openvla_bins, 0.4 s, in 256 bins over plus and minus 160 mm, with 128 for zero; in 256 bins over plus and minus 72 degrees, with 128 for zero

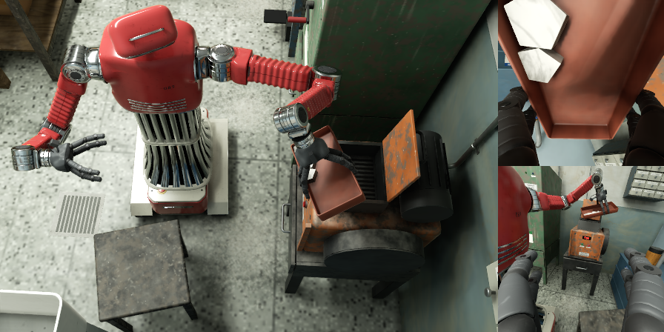R -490 -28 1566, 100 -1 10, 7 81 -58, 126, tips 18 -74 147, 18 74 147, -18 74 147, -18 -74 147. L 234 41 1400, 51 72 47, 86 -46 -22, 126, tips 19 78 142, 18 -75 144, -18 -74 145, -18 77 144. Camera 2332, 1 -44 -90

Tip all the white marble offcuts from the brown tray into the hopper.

128 128 128 128 128 128 255 128 128 128 128 128 128 128 128 128 128 128 128 191 112 109 119 147 109 247 128 128 128 128 128 128 128 129 128 128 128 128
